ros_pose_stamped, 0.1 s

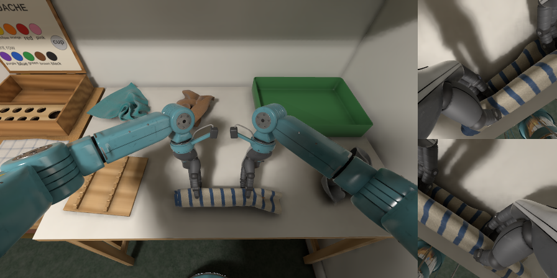R 373 -107 52, -87 15 -46, 47 1 -88, 20, tips 15 31 124, 21 65 125, 4 66 125. L 372 34 52, -87 -16 -46, -47 -1 88, 16, tips 15 -32 124, 21 -63 125, 5 -63 125. Base. Head 0 52. Camera 137 0 596, 62 0 -78, 0 -100 0
right_pose: {position: {x: 0.3727, y: -0.1071, z: 0.0520}, orientation: {x: -0.631, y: -0.579, z: 0.316, w: 0.410}}
right_gripper: {position: 0.0199}
right_thumb: {thumb_x: 0.0147, thumb_y: 0.0306, thumb_z: 0.1236}
right_index: {index_x: 0.0205, index_y: 0.0654, index_z: 0.1249}
right_middle: {middle_x: 0.0042, middle_y: 0.0656, middle_z: 0.1247}
left_pose: {position: {x: 0.3719, y: 0.0337, z: 0.0518}, orientation: {x: 0.635, y: -0.573, z: -0.318, w: 0.410}}
left_gripper: {position: 0.0160}
left_thumb: {thumb_x: 0.0155, thumb_y: -0.0316, thumb_z: 0.1241}
left_index: {index_x: 0.0211, index_y: -0.0625, index_z: 0.1250}
left_middle: {middle_x: 0.0045, middle_y: -0.0628, middle_z: 0.1247}
base: {forward: 0.0000, left: 0.0000, turn_left: 0.000}
head: {pan: 0.000, tilt: 0.901}

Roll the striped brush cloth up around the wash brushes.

right_pose: {position: {x: 0.3668, y: -0.1072, z: 0.0545}, orientation: {x: -0.630, y: -0.577, z: 0.317, w: 0.411}}
right_gripper: {position: 0.0053}
right_thumb: {thumb_x: 0.0159, thumb_y: 0.0384, thumb_z: 0.1216}
right_index: {index_x: 0.0203, index_y: 0.0590, index_z: 0.1232}
right_middle: {middle_x: 0.0042, middle_y: 0.0632, middle_z: 0.1239}
left_pose: {position: {x: 0.3652, y: 0.0337, z: 0.0532}, orientation: {x: 0.634, y: -0.573, z: -0.318, w: 0.410}}
left_gripper: {position: 0.0014}
left_thumb: {thumb_x: 0.0162, thumb_y: -0.0415, thumb_z: 0.1213}
left_index: {index_x: 0.0208, index_y: -0.0563, index_z: 0.1232}
left_middle: {middle_x: 0.0046, middle_y: -0.0605, middle_z: 0.1238}
base: {forward: 0.0000, left: -0.0001, turn_left: 0.000}
